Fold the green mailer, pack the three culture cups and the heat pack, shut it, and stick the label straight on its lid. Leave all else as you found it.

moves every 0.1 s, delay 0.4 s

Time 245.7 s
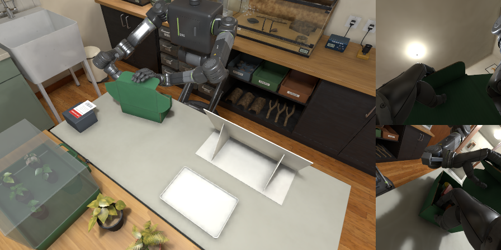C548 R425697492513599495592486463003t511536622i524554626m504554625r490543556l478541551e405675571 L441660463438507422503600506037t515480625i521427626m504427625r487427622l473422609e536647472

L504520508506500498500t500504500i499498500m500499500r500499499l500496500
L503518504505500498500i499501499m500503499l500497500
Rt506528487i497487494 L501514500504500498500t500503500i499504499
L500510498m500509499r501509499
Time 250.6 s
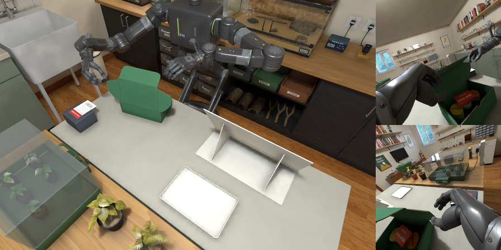C548 R394665478574557465458500409025t515527625i524566625m506567626r490540566l478539560e397671582 L482656477434573484553561559024t515473624i521434626m504434625r488433621l472431609e604635480

L500501492504497500500e499502499
L501502487507496500500e500509501
L502503482510495499500e500513502
L503504478512494499500e501514502
L505504475514493500500e501516503
L506504474516493501500e501516503
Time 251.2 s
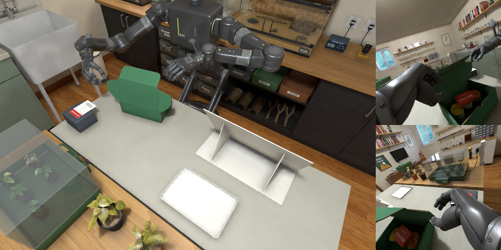C548 R394665478574557465458500409025t515527625i524566625m506567626r490540566l478539560e397671582 L481657474434574486551558564024t515473624i521434626m504434625r488433621l472431609e603636480

L509503473518493502500e503518505
L511503473520493503500e503519506
L513501474520493504500e503519507
L515500475519494505500e504517508
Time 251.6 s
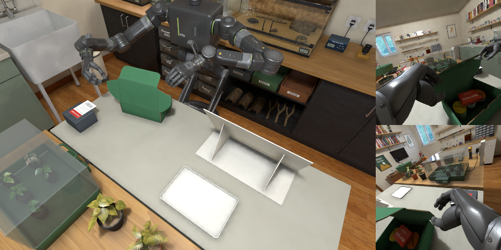C548 R394665478574557465458500409025t515527625i524566625m506567626r490540566l478539560e397671582 L483659464435576494545544577024t515473624i521434626m504434625r488433621l472431609e604642481

L516499477519494506500e506517509
L517498479517495507500e505515509
L517496481516495508500e506514509
L516496484513496507500e505512508
